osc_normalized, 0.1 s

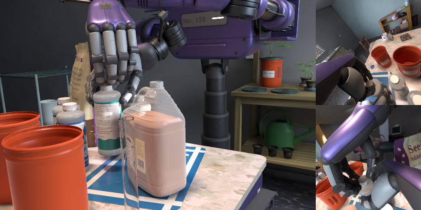R 927 104 228, 68 28 -68, 38 -93 0, 72, tips 26 33 217, 36 132 219, 7 131 219, -22 125 213, -48 129 191. L 942 103 296, 1 0 -100, -62 -79 -1, 29, tips 27 -53 217, 37 -106 219, 6 -111 220, -22 -103 213, -48 -106 191. Camera 1529 767 386, -77 -61 -21, -61 79 -4

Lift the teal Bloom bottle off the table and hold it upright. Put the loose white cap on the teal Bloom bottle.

[0.000, 0.000, 0.000, 0.000, 0.000, 0.000, 0.31, 0.000, 0.000, 0.000, 0.000, 0.000, 0.000, 0.000, 0.000, 0.000, 0.000, 0.000, 0.000, 0.000, 0.000, 0.000, 0.005, 0.002, -0.002, 0.000, 0.000, 0.000, 0.83, 0.000, 0.000, 0.000, 0.000, 0.000, 0.000, 0.000, 0.000, 0.000, 0.000, 0.000, 0.000, 0.000, 0.000, 0.000]
